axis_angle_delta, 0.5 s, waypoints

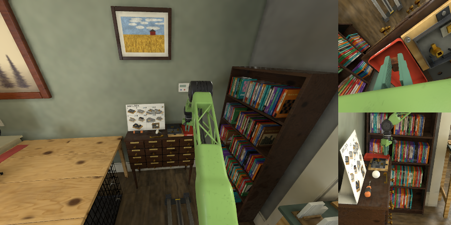R 933 -311 48, 0 0 -100, 56 83 0, 17. Camera 28 168 744, 86 -26 -43, -29 -96 0

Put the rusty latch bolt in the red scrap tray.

position: 0.8 -0.6 -1.1; rotation: 0.05 0.35 -0.94 1.5; gripper: 0.0
